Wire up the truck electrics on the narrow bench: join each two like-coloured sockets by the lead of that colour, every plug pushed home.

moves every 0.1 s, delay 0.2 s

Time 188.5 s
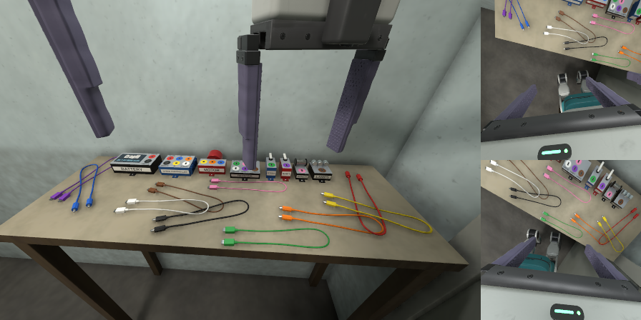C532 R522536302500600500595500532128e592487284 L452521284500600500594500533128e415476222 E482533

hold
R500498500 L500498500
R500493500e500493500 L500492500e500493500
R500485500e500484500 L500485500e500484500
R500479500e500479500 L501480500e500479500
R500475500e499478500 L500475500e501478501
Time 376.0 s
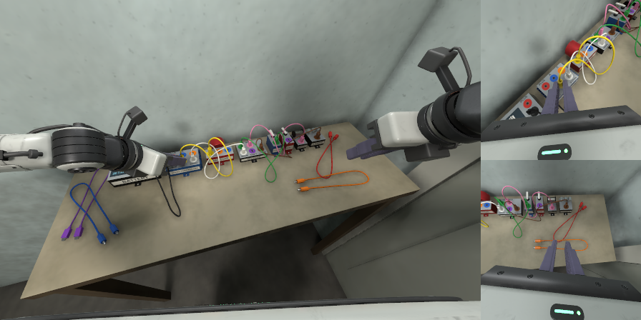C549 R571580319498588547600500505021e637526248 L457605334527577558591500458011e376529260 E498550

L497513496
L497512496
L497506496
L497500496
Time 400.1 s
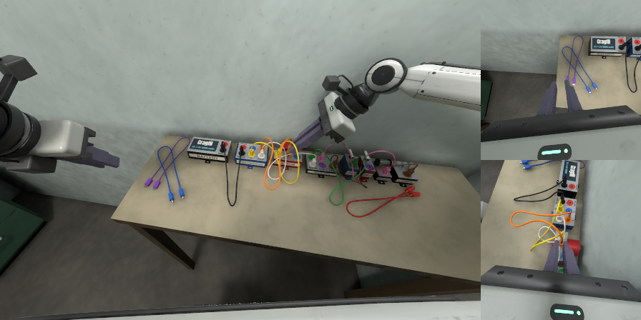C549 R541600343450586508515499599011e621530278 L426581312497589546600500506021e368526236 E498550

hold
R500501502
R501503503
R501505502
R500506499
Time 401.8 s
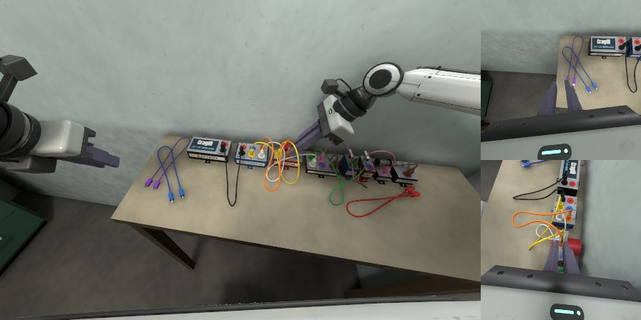C549 R542603343450586508515500599011e621532279 L426581312497589546600500506021e368526237 E498550

hold
R500500499
hold
R500502500
R500504500
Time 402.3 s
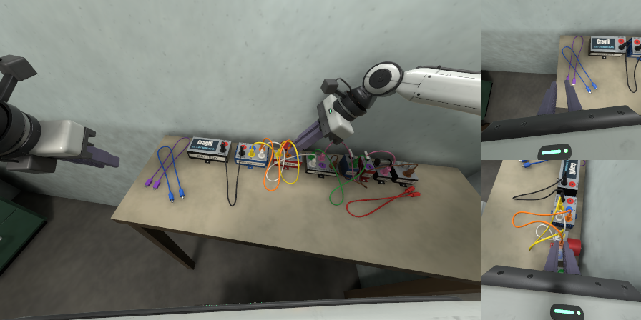C549 R541602343450586508515500599011e621531279 L426581312497589546600500506021e368526236 E498550

R500507500
R501510500e499500501
R501515500
R500519499
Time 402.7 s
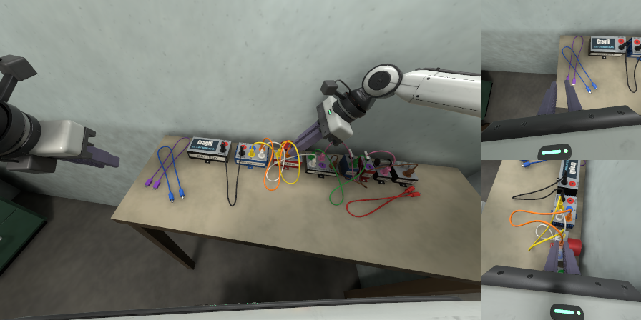C549 R541603343450586508515500599011e621532279 L426581312497589546600500506021e368526237 E498550

R501517499
R501512499
R501506499
R501500499
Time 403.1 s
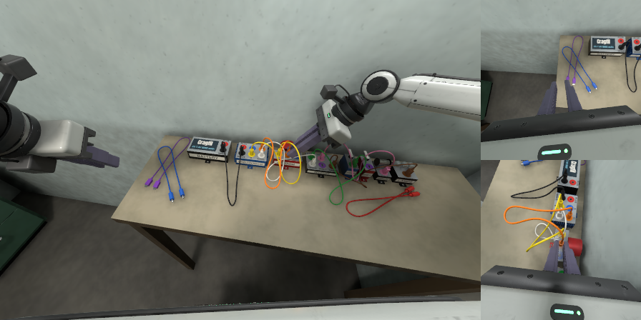C549 R541605343448585509515499599011e621532279 L426581312497589546600500506021e368526237 E498550

R501499499
hold
hold
hold
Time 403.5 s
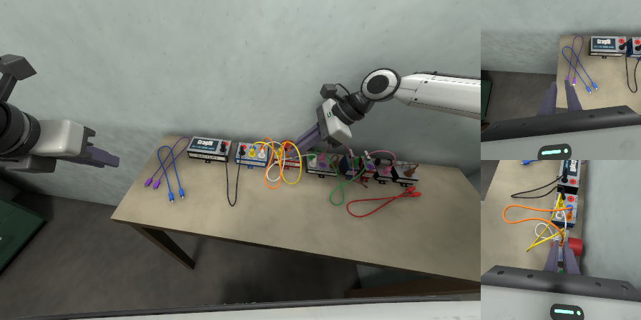C549 R541605342450586508515500599011e621532279 L426581312497589546600500506021e368526236 E498550

hold
R501500500500500500510
R501500500500500500506
hold
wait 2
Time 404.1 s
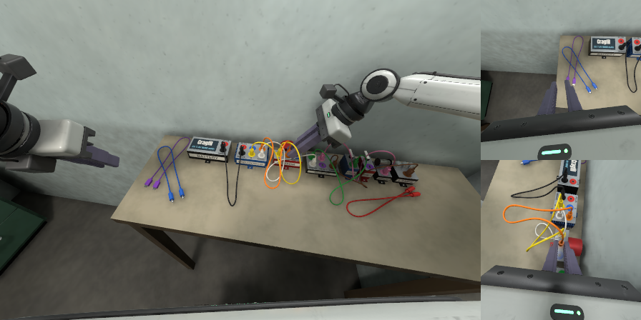C549 R541605342450586507515500599020e621532279 L426581312497589546600500506021e368526237 E498550

R500499501
hold
R500498501
R500498501500500500484
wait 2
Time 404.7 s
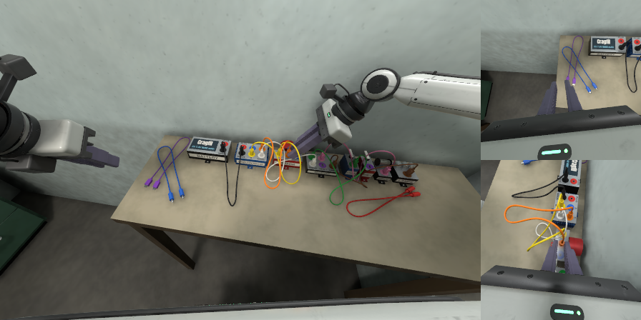C549 R542605342450586508515500599016e621532279 L426581312497589546600500506021e368526236 E498550

R500500500
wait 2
R500501500
R500503500
R500508500
R500513500
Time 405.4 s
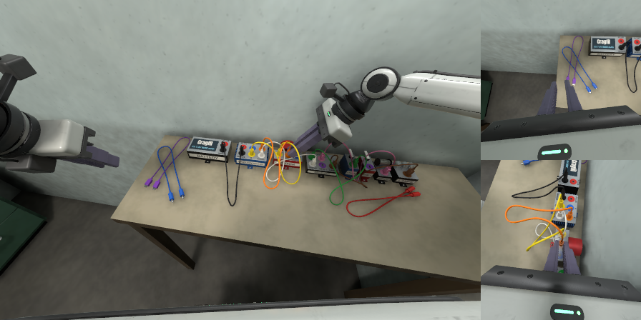C549 R542605343450586508515500599011e620532279 L426581312497589546600500506021e368526237 E498550

hold
hold
R501507499
R501501499
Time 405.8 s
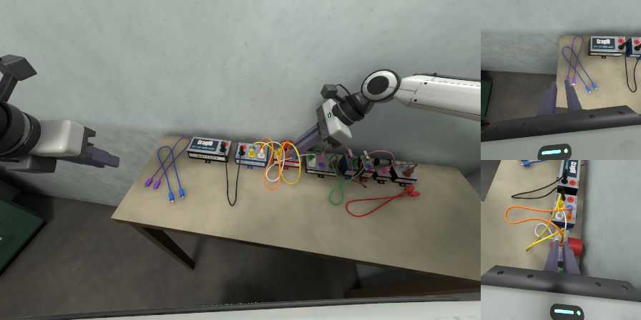C549 R541605343448585509515499599011e621533279 L426581312497588547600500506021e368526237 E498550

R500500499
R500500500
hold
hold
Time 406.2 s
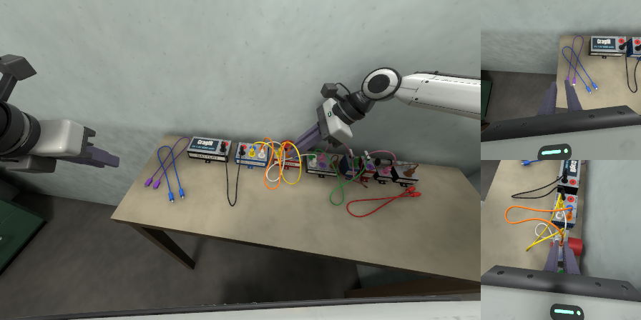C549 R542605343449586508515500599011e621532279 L426581312497589546600500506021e368526236 E498550

R500500500500500500510
R500500500500500500506
hold
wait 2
R500500501
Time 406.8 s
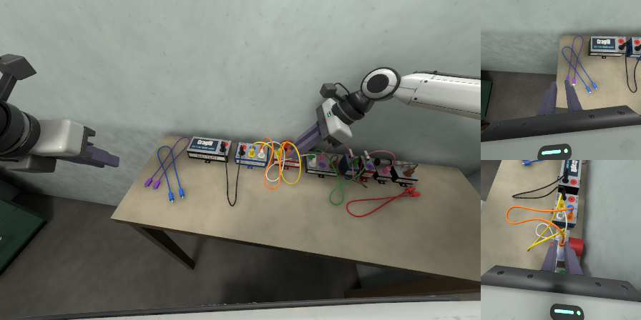C549 R541605342450586507515501599019e621532279 L426581312497589546600500506021e368526237 E498550

R501499501
R504492501
R509483500501501500500e505490493
R512474498501507499500
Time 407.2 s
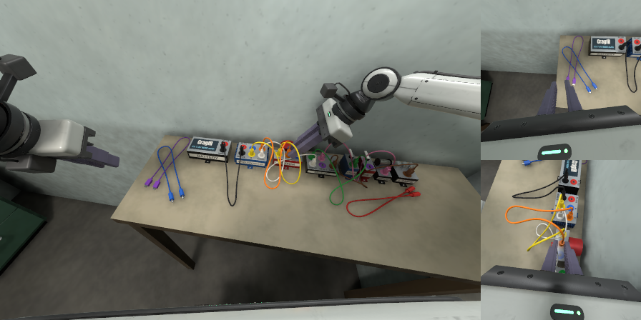C549 R542604342450586507515501599016e621532279 L426581312497589546600500506021e368526237 E498550

R513470496500515499500
R512472493499522499500
R512476490499526500500
R515482485500528500500
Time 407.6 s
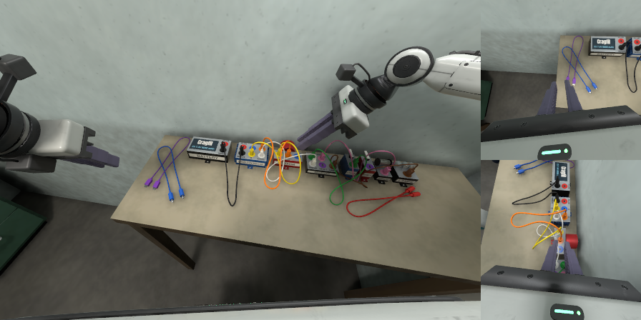C549 R547593341452586516531500595017e625527273 L426581312497589546600500506021e368526237 E498550

R519488482499528499504
R520491480498528499500
R521493480499528500500
R521494480499529500500
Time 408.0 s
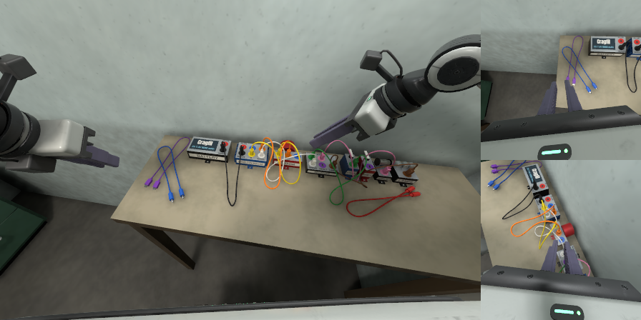C549 R554585334464587533567499574017e632525261 L426581312497589546600500506021e368526237 E498550

R521494480498529500500e506499483
R520494481498528500500
R520495481498528500500
R518496483499525500500
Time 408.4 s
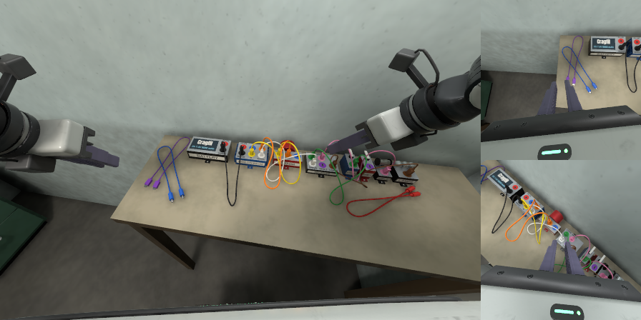C549 R563582326481587545592500539021e636526251 L426581312497589546600500506021e368526236 E498550

R515496486499520500500
R509498492499512500500
hold
hold
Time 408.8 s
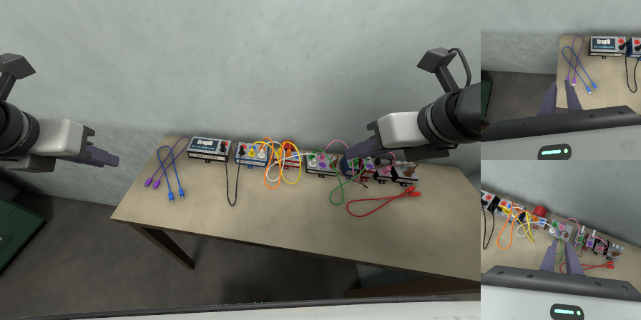C549 R571580319497588548600501506021e637527248 L426581312497589546600500506021e368526237 E498550

hold
B500500499
B500500491
B500500477
L501500500 B500500461
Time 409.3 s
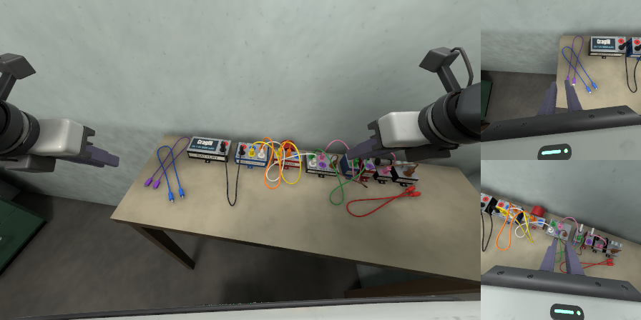C549 R571580319497588547600500505021e637526248 L426581312497589546600500506021e368526237 E498550

R501500499 B500500448
L501500501 B500500439
B500500433
R501500500 B500500432
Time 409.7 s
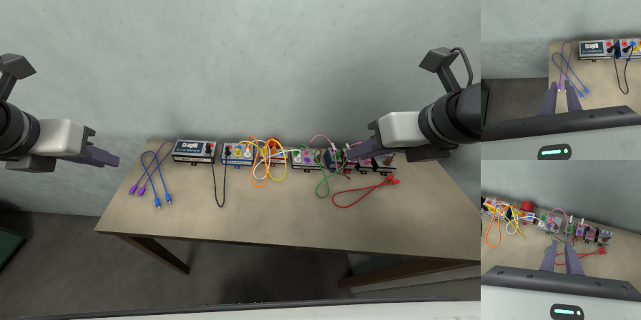C549 R571580318498588547600500505021e637526248 L427581312497589546600500506021e368526237 E498550

B500500436
R500500500 B500500444
B500500455
R499500500 B500500469
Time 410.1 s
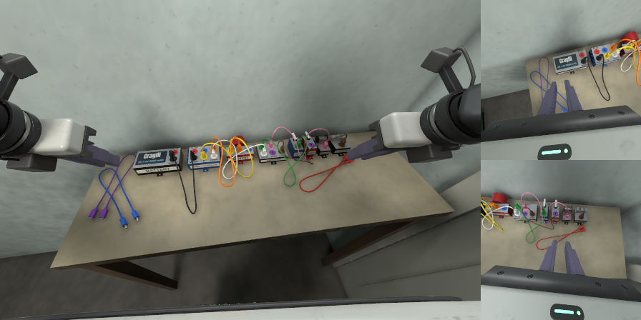C549 R571580318497588547600501505021e637527248 L427581312497589546600500506021e368526237 E498550

B500500485
R498500501 L499500499
hold
hold
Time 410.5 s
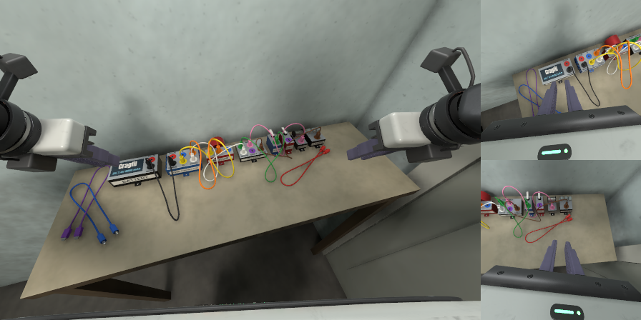C549 R571580318497588547600501505021e637527248 L426581312497589546600500506021e368526237 E498550

hold
L499504495493496499500
L497508490486492499500
L496511487482490498500
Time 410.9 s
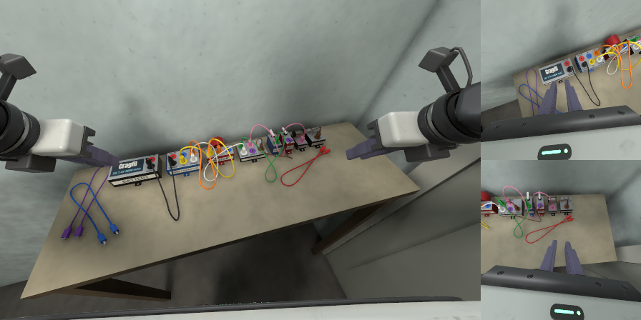C549 R571580319497588547600500505021e637526248 L426581312497589546600500506021e368526237 E498550

L496512485479489497500
L496512484478488496500
L496512484478487495500
L495513484478487493500
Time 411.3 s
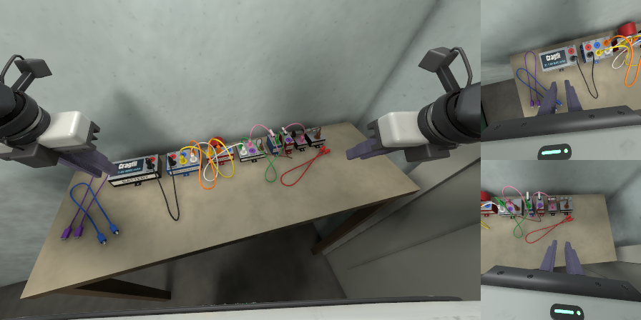C549 R571580319497588547600500505021e637526249 L425585307496598521598500520021e370522244 E498550

L495513485479488492500e503501508
L495513485480488491500
L495512485480488491500
L495513485480488490500
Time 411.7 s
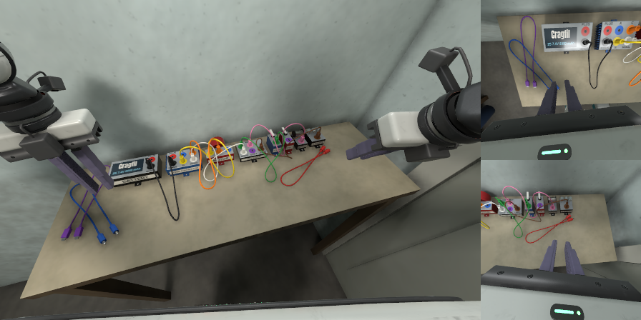C549 R571580319497588547600500505021e637526248 L423591300505599488592500539021e372522249 E498550

L495514485481488489500
L495515485482487488500
L496515486482487487500
L498516489483488486500
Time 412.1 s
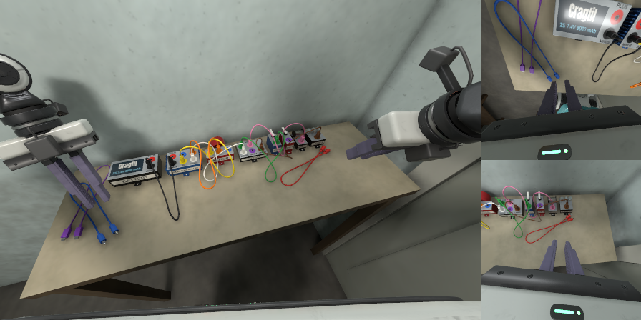C549 R571580319497588547600500505021e637526248 L421596293525589462583500555021e372526251 E498550

L499517491485489486500
L501518493489491489500
L502516495493494493500
L502509498
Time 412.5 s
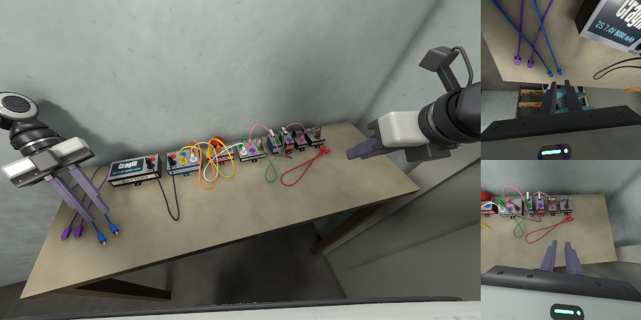C549 R571580319497588547600500505021e637526248 L420603288551569448571500570021e372533253 E498550

hold
L500500500500500500500
hold
hold
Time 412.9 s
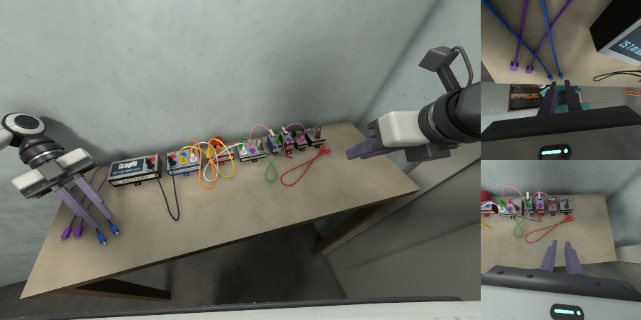C549 R571580319497588547600500505021e637526248 L420608287558562447567500574021e373536254 E498550

L503506500500499501500
L506511499500498501500
L506513498
L503511499
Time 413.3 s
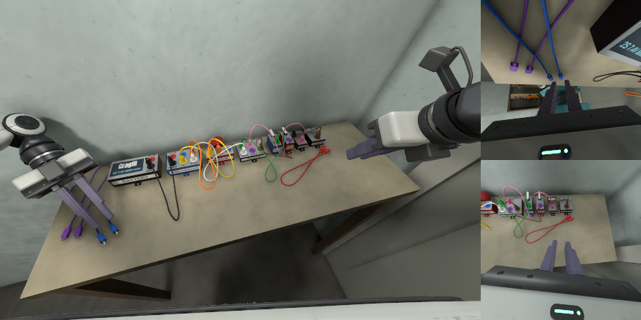C549 R571580319497588547600500505021e637526248 L421609287558562447567500574021e373537254 E498550

L501508499
L501505500
hold
hold
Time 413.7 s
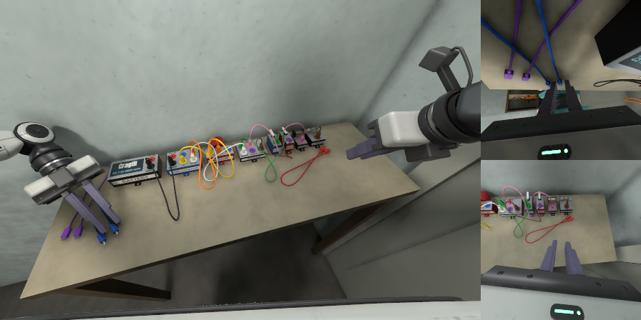C549 R571580319497588547600500505021e637526248 L422613286559562448566500575021e373538255 E498550

L500500500500500500479
hold
hold
hold
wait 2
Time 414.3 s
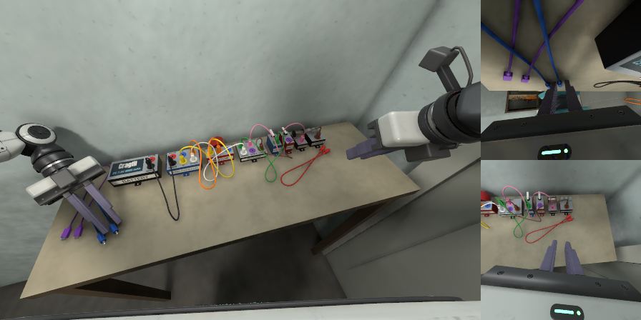C549 R571580319497588547600500505021e637526248 L423614286559562448566500575012e373538255 E498550

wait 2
L500491499
L500483499
L500477500
L500475500
